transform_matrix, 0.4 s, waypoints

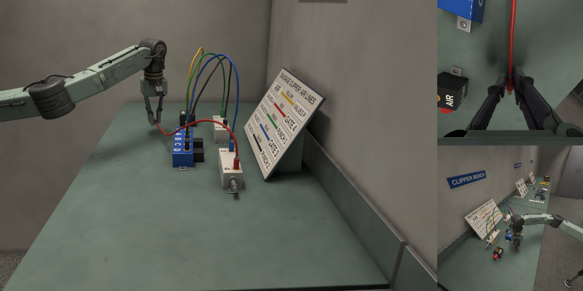R 809 154 55, -3 8 -100, -95 -33 0, 14. Base. Camera 934 -1074 452, 8 92 -38, 100 -8 2
matrix: 0.324 -0.945 -0.030 0.809 -0.942 -0.326 0.083 0.154 -0.088 0.001 -0.996 0.055; gripper: 0.014
base: 0.000 0.000 0.000

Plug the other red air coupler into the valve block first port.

matrix: 0.325 -0.945 -0.029 0.809 -0.942 -0.326 0.082 0.154 -0.087 0.001 -0.996 0.070; gripper: 0.000
